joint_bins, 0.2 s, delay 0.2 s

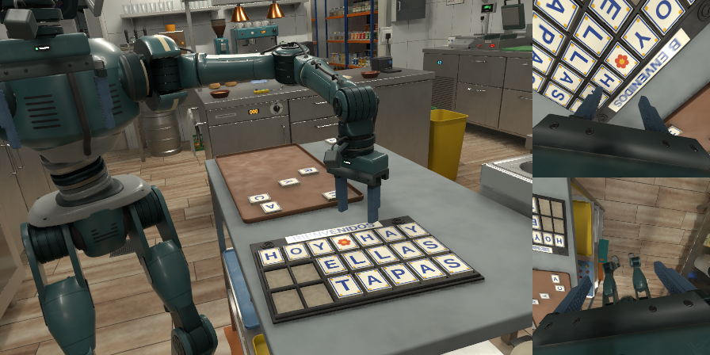R joints 98 21 -66 96 -78 115 -101, 412 -61 302, 0 0 -100, 0 -100 0, 110. L joints 89 55 -100 75 92 -80 -66, 531 387 59, 1 1 -100, -100 -5 -1, 64. Torso joints 411. Base. Camera 1008 -114 404, -79 50 -36, 56 82 -9

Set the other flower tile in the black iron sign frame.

128 128 128 128 128 128 128 255 127 159 130 145 123 128 165 148 128 128 128 128
